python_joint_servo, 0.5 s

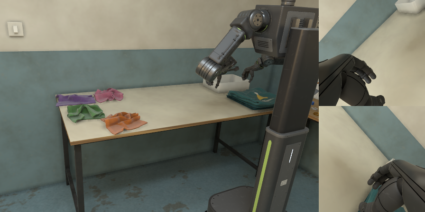R joints 12 52 -59 133 -3 -69 65, 365 -145 222, 9 1 -100, 98 17 9, 34, tips 13 16 104, 18 62 105, 3 63 105, -10 63 102, -23 65 91. L joints -8 48 -46 138 -13 -74 64, 326 160 221, 9 1 -100, -100 1 -9, 33, tips 13 -17 104, 18 -62 105, 3 -63 105, -10 -63 102, -23 -65 92. Torso joints 936. Base. Camera -908 1178 658, 83 -44 -36, -45 -89 6
right.servo_j([0.207, 0.910, -1.037, 2.314, -0.053, -1.205, 1.131])
right.gripper.move(0.034)
right.move_thumb(0.013, 0.016, 0.104)
right.move_index(0.018, 0.062, 0.105)
right.move_middle(0.003, 0.063, 0.105)
right.move_ring(-0.010, 0.063, 0.102)
right.move_little(-0.023, 0.065, 0.091)
left.servo_j([-0.139, 0.833, -0.801, 2.405, -0.233, -1.298, 1.124])
left.gripper.move(0.033)
left.move_thumb(0.013, -0.017, 0.104)
left.move_index(0.018, -0.062, 0.105)
left.move_middle(0.003, -0.063, 0.105)
left.move_ring(-0.010, -0.063, 0.102)
left.move_little(-0.023, -0.065, 0.092)
torso.move(0.936)
base.move(0.000, 0.000, 0.000)

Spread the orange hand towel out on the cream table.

right.servo_j([0.208, 0.910, -1.037, 2.313, -0.052, -1.205, 1.131])
right.gripper.move(0.035)
right.move_little(-0.023, 0.065, 0.092)
left.servo_j([-0.138, 0.833, -0.801, 2.404, -0.232, -1.298, 1.124])
left.move_index(0.018, -0.063, 0.105)
base.move(0.001, 0.153, 0.000)
